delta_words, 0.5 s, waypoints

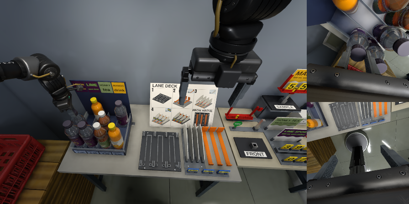R 130 244 234, 0 100 0, 100 0 -5, 110. L -422 581 463, 0 100 0, 37 0 -93, 34. Camera 781, 0 73 68, 100 0 0

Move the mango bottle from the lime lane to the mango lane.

R right 1 near 1 L right 1 down 1 near 1 tipaway 0 open 21
